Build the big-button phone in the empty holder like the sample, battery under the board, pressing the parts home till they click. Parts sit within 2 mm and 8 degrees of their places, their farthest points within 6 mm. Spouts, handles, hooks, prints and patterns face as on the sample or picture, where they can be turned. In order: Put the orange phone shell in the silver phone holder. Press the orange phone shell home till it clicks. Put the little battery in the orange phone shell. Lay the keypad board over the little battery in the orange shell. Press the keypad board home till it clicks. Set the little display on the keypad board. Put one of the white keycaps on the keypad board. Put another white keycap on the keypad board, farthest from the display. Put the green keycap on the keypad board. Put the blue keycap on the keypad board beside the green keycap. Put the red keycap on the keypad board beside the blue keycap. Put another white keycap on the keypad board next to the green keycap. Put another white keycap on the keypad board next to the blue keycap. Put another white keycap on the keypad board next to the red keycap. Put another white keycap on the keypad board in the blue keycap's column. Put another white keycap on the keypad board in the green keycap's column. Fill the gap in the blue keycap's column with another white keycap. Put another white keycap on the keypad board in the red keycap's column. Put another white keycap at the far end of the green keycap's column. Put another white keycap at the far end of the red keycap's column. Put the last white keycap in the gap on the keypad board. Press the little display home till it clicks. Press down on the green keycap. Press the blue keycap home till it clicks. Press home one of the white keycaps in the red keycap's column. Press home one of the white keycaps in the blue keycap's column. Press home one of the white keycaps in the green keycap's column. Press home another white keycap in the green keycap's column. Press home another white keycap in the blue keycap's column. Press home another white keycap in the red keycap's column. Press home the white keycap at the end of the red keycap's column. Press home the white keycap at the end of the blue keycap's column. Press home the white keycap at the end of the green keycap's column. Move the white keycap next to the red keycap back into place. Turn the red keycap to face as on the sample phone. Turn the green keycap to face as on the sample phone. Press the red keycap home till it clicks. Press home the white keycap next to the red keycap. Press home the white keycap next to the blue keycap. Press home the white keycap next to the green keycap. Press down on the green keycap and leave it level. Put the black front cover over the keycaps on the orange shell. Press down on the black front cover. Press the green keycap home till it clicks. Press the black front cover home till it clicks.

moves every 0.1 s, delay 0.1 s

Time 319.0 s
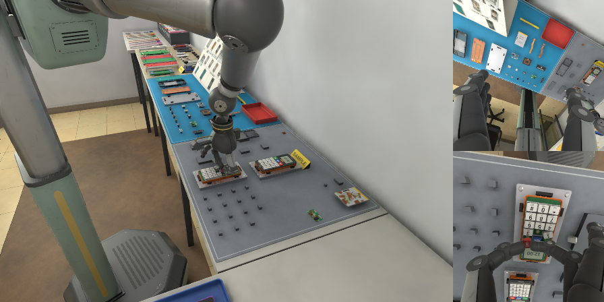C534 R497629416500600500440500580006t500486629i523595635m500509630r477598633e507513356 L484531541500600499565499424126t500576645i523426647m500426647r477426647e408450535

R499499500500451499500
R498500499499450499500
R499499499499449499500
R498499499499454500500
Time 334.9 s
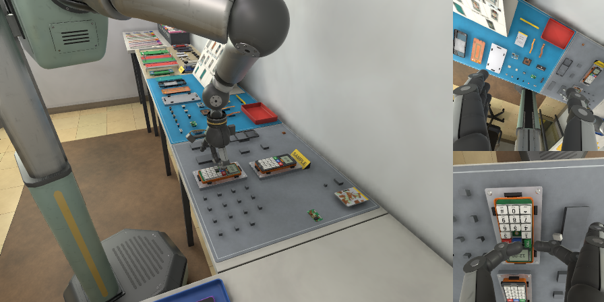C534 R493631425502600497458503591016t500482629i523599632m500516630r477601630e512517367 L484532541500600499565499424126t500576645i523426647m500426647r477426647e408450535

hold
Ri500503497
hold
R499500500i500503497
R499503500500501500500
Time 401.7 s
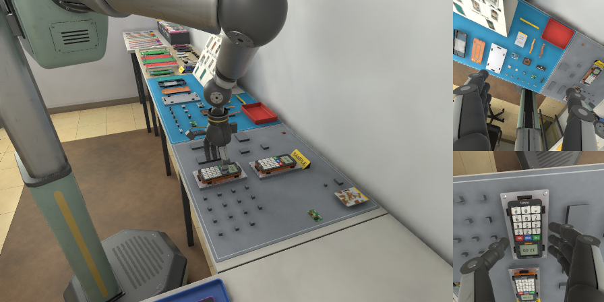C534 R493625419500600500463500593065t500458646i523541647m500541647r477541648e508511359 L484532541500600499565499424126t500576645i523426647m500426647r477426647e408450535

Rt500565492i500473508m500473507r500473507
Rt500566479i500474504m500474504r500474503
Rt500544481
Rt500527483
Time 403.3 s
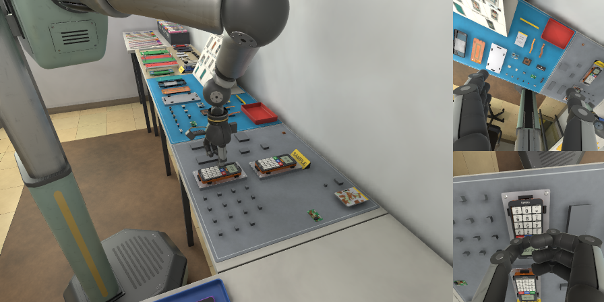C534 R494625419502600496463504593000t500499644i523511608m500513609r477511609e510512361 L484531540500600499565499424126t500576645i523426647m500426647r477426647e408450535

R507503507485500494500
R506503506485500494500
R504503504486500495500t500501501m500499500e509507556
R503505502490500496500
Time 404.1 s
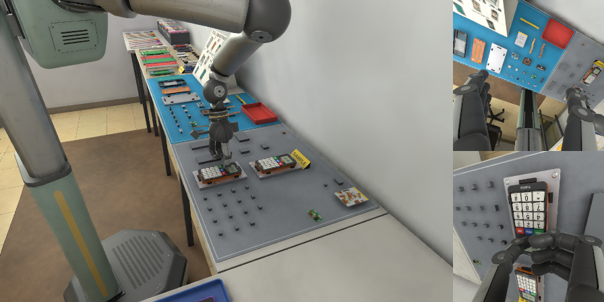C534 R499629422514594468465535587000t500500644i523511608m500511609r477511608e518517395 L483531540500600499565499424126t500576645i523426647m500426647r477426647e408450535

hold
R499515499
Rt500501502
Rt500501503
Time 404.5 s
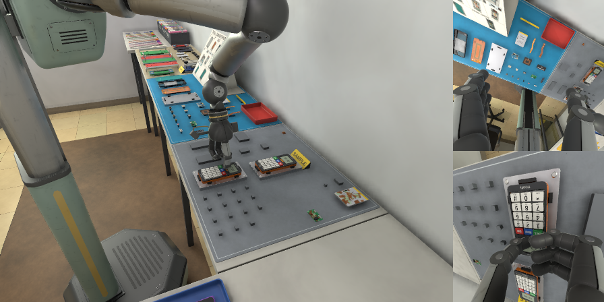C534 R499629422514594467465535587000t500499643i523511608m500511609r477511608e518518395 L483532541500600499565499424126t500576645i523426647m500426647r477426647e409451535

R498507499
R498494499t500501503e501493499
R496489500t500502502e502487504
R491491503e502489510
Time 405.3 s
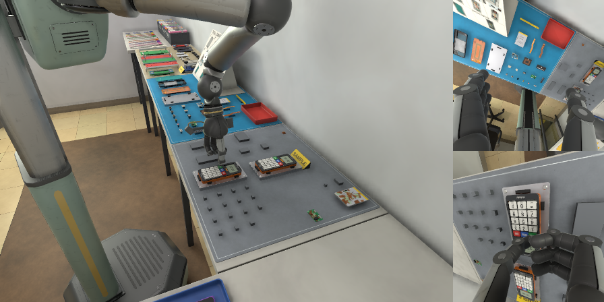C534 R494627424513594468465534587000t500501645i523511608m500511609r477511608e519515400 L484531541500600499565499424126t500576645i523426647m500426647r477426647e408450535

hold
hold
hold
R498505500
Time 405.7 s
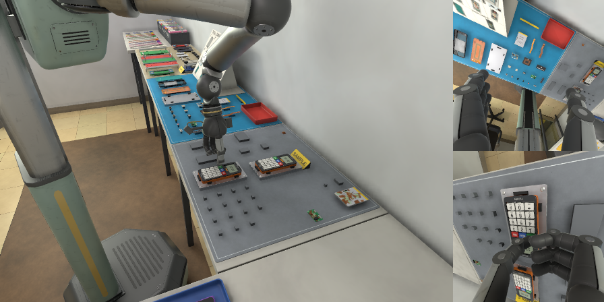C534 R494627424513594468465534587000t500500645i523511608m500511609r477511608e519515401 L484532541500600499565499424126t500576645i523426647m500426647r477426647e408451535

R498510500
R499512500
R499515500
R499515500t500500501
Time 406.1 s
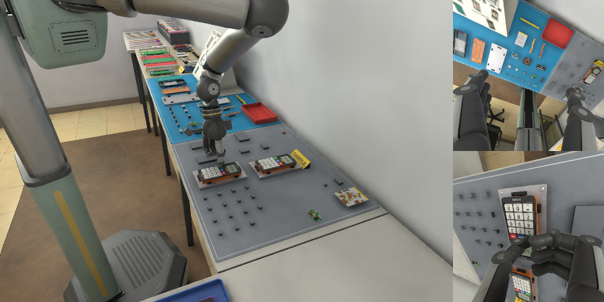C534 R494629424514594468465535587000t500500644i523511608m500511609r477511608e518516402 L483531541500600499565499424126t500576645i523426647m500426647r477426647e408450535

Rt500501501
hold
hold
R499505499
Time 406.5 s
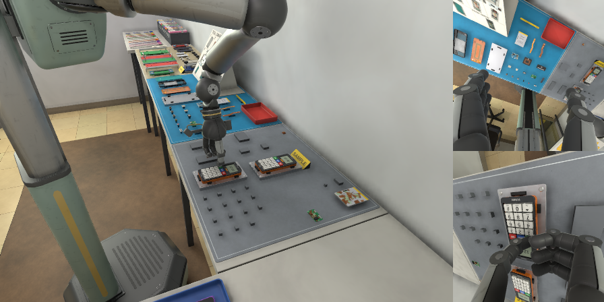C534 R494629424514594467465535587000t500499643i523511608m500511609r477511608e518517402 L483532541500600499565499424126t500576645i523426647m500426647r477426647e409451534

R499497500
R499488502502500501500t500502502
R498479505503500501500t500502502
R495477513506500502500t500501500e502483491
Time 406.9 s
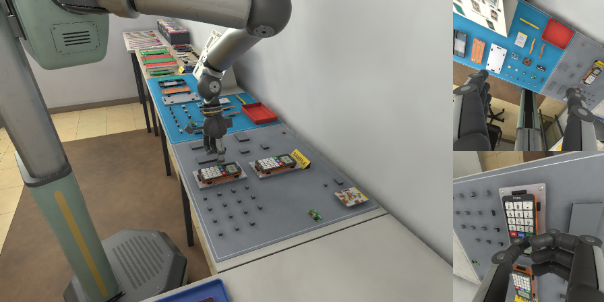C534 R494625426512595470465532588000t500500646i523511608m500511609r477511608e519514399 L484532541500600499565499424126t500576645i523426647m500426647r477426647e408451534

R493480522510500504500t500500499
R493481528513500505500
R494481530514500505500
R495481529513500505500
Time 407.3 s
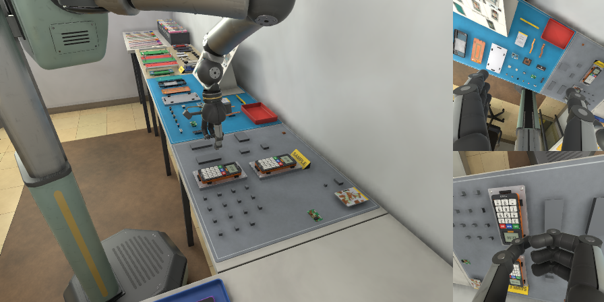C534 R491617436506599485463516592000t500500645i523511608m500511609r477511608e519509394 L484531541500600499565499424126t500576645i523426647m500426647r477426647e408450535

R495484525511500505500
R496489517508500503500
R496494509504500501500
R497497504502500501500
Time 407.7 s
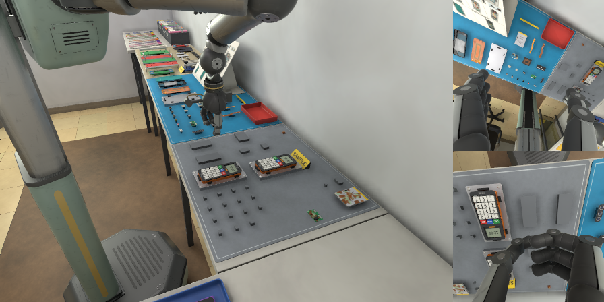C534 R490611445501600499463501593000t500500645i523511608m500511609r477511608e518507387 L484531541500600499565499424126t500576645i523426647m500426647r477426647e408451534

hold
R499500500500500500500
hold
hold
Rt500489504i500504511m500503511r500504511
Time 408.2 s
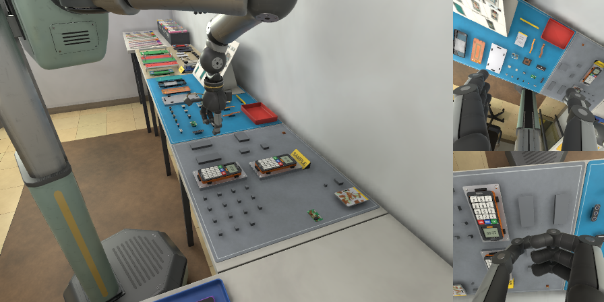C534 R490611446500600500463500593000t500500645i523511608m500511609r477511608e518506387 L484531541500600499565499424126t500576645i523426647m500426647r477426647e408451535

Rt500465508i500520531m500520531r500520531
Rt500440504i500546537m500546537r500546537
Rt500436497i500555525m500555524r500555525
Rt500452492i500538508m500538507r500539508
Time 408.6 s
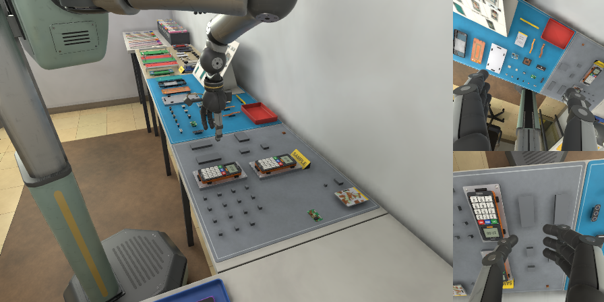C534 R490611446500600500463500593064t500461653i523543645m500543646r477542645e518507387 L484531541500600499565499424126t500576645i523426647m500426647r477426647e408451535

Rm500517499
Ri500508498m500508498r500508498
Rt500496498r500505499
Rm500503500
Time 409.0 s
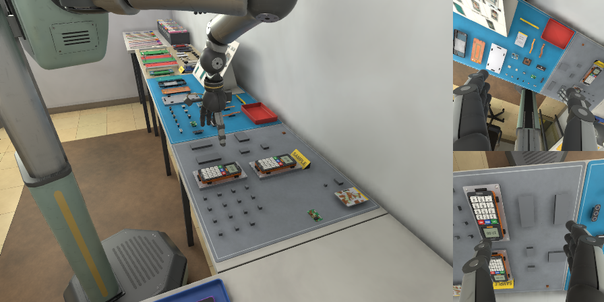C534 R490611446500600500463500593126t500425645i523571647m500571647r477572647e518507387 L484531541500600499565499424126t500576645i523426647m500426647r477426647e408451535

Rt500517507i500493503m500495503r500493503
Rt500551511i500474509m500471509r500470509
Rt500582502i500451510m500450510r500448509
Rt500599479i500451506m500451506r500448505
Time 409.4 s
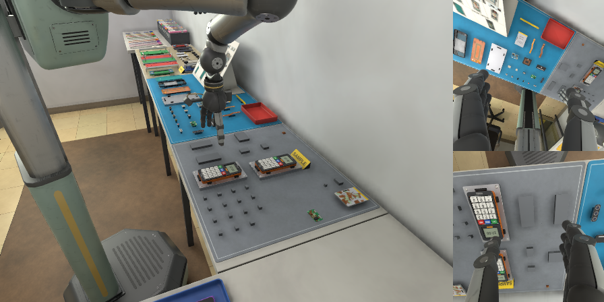C534 R490611446500600500463500593089t500451654i523559653m500557653r477557653e518507387 L484531541500600499565499424126t500576645i523426647m500426647r477426647e408451535

Ri500459500m500460500r500467501
Rm500477498
Rt500516490i500492499m500492499r500493500
Rt500508494i500497497m500481496r500492497
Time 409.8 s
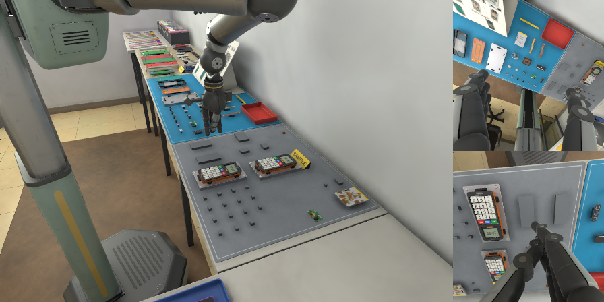C534 R490611446500600500463500593000t500520643i523512656m500531658r477516656e518507387 L484532541500600499565499424126t500576645i523426647m500426647r477426647e408451535

Rt500498498i500494486m500476485r500488485
Rt500486500i500494468m500478466r500491466
Rt500481500i500503460m500483458r500504458
Rt500482501i500509469m500487461
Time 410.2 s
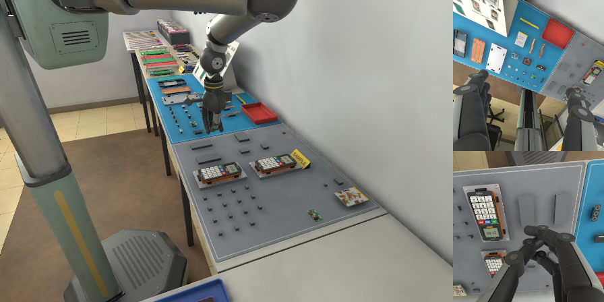C534 R490611446500600500463500593000t500516641i523501632m500527645r477499631e518507387 L484532541500600499565499424126t500576645i523426647m500426647r477426647e408451535

Rm500490476r500509488
Rt500493501m500501493r500505497
Ri500502498m500501496r500503497
R499499499t500499500m500499496
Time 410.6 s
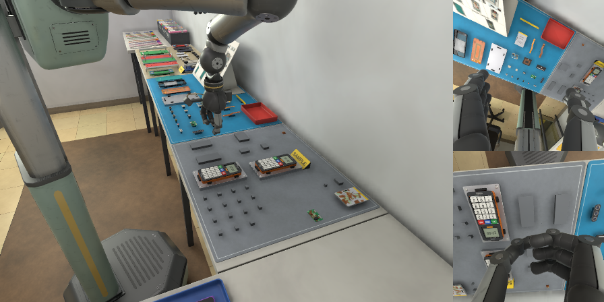C534 R490611446500600500463500593000t500500644i523511609m500514613r477510610e518507387 L484532541500600499565499424126t500576645i523426647m500426647r477426647e408451535

R500499496498500499500t500500501m500499497
R502500490496500498500m500499498
R507506476491500496500m500499499e501497508
R512513463485500494500e502501513
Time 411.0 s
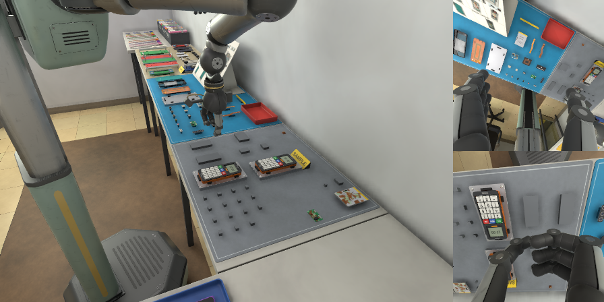C534 R491612442502600495463505593000t500499644i523511608m500513609r477511608e518506387 L484532541500600499565499424126t500576645i523426647m500426647r477426647e408451535

R514520458482500493500e502510518
R513527459483500493500t500501501m500499499e501516520
R510527471488500495500
R505523484494500497500t500501500
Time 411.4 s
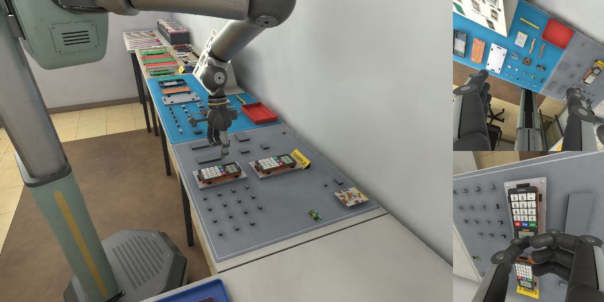C534 R498622424511595472464531588000t500499645i523511608m500512608r477511608e519510393 L484532541500600499565499424126t500576645i523426647m500426647r477426647e408451535

R501515494
R498506499499500499500
R498502500
R499500500500500500500
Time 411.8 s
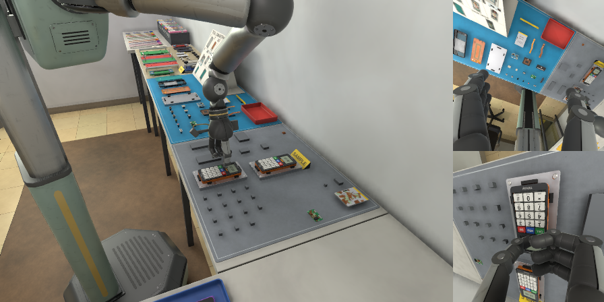C534 R499628421513594468465535587000t500500645i523511608m500511608r477511608e519514396 L484531540500600499565499424126t500576645i523426647m500426647r477426647e408450535

hold
hold
R498503501
R498508501
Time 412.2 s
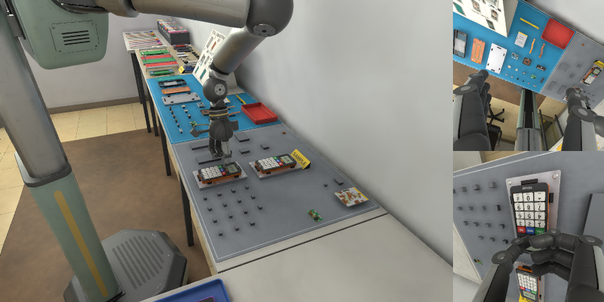C534 R499628421513594468465534587000t500500645i523511608m500511608r477511608e519514396 L484532541500600499565499424126t500576645i523426647m500426647r477426647e408451535

R499511500
R499513500
R499515500
R499517500t500502501
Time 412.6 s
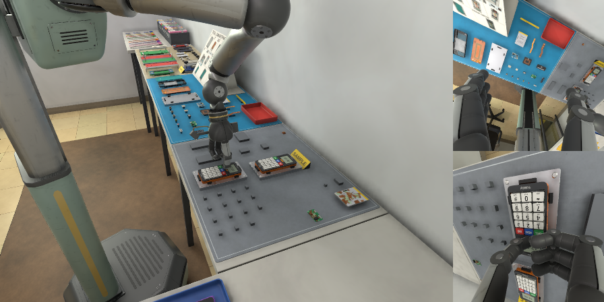C534 R499630422514594467465535587000t500499643i523511608m500511608r477511608e518516397 L483531541500600499565499424126t500576645i523426647m500426647r477426647e408450535

Rt500502502
Rt500501502
Rt500502503
hold
